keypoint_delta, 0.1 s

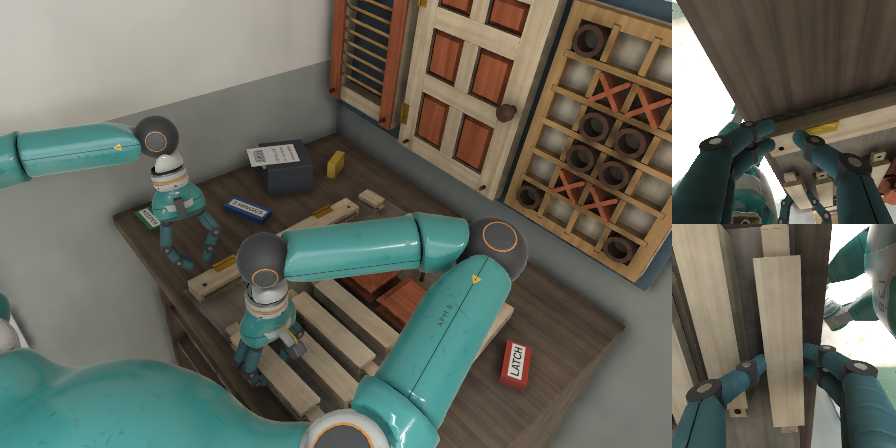R -62 704 475, 2 100 0, -74 1 -68, 32, tips 0 -25 145, 12 25 147, -12 25 146. L -222 679 686, 22 94 -25, 91 -11 41, 18, tips 0 18 146, 12 -17 147, -12 -17 147. Base. Camera 742, 4 65 76, 100 -6 0

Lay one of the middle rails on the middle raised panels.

R503478502490500491511500510t500532484i500473489m500474490 L500500500504499502496500498t500500500i500500500m500500500 B500500500
